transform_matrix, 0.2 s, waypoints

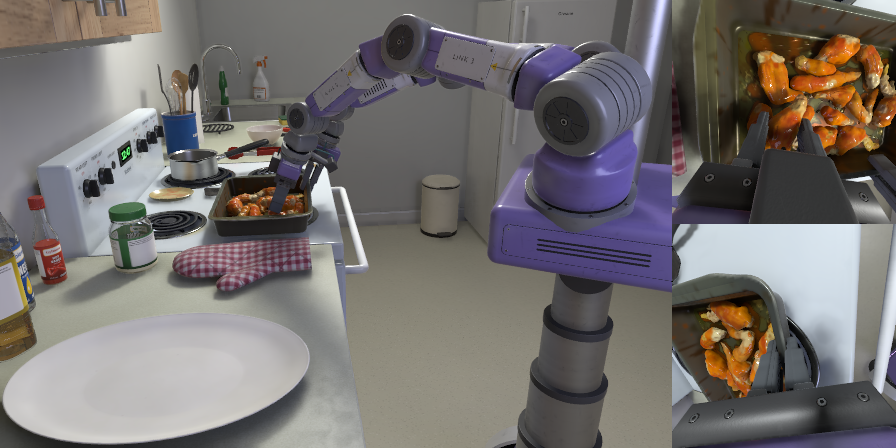R 691 -193 57, 35 20 -91, -79 -46 -41, 10. L 669 -13 72, 42 -1 -91, 36 -92 17, 39. Camera 19 975 475, 42 -83 -37, -90 -44 -3
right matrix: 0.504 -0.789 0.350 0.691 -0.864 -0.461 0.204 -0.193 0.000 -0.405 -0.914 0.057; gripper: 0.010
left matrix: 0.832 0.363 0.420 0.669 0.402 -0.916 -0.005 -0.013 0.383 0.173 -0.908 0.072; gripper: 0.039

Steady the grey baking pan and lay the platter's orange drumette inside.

right matrix: 0.501 -0.791 0.351 0.691 -0.866 -0.457 0.205 -0.192 -0.002 -0.406 -0.914 0.057; gripper: 0.008
left matrix: 0.832 0.362 0.420 0.669 0.401 -0.916 -0.006 -0.013 0.383 0.173 -0.907 0.070; gripper: 0.037
